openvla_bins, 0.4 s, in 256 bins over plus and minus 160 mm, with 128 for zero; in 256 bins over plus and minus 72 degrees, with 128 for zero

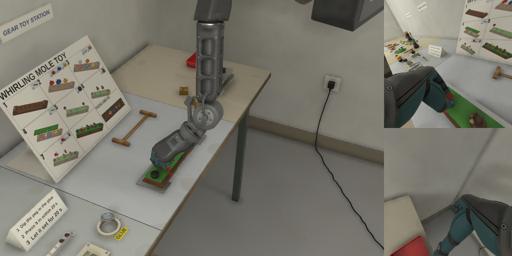R 89 -502 1798, -21 91 36, -14 -39 91, 72, tips 15 -12 123, 16 105 124, 6 44 75, -10 40 66. L -86 100 1238, -18 57 80, 83 -35 44, 5, tips 16 -33 124, 15 -62 125, 6 -46 63, -11 -43 56. Base. Camera 862, 1 -80 -59

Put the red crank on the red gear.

128 128 128 128 128 128 191 128 128 128 128 128 128 128 128 128 128 128 128 128 130 130 128 128 128 0 128 128 128 128 128 128 128 128 128 128 128 128 128 128 128
